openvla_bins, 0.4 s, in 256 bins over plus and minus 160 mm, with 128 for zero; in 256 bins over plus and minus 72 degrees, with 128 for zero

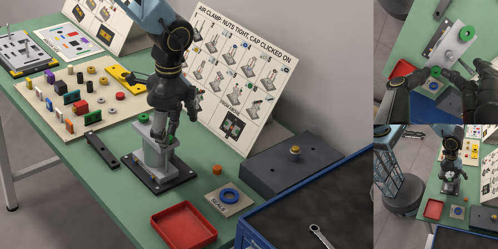R -46 25 1358, -3 80 59, 35 -55 76, 21, tips 0 -23 175, 30 95 176, 0 21 177, -30 99 175. Base. Camera 981, 4 -80 -60

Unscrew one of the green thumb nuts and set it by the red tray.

128 128 128 129 106 112 36 128 113 133 128 128 128 128 148 136 128 128 128 128 128 128
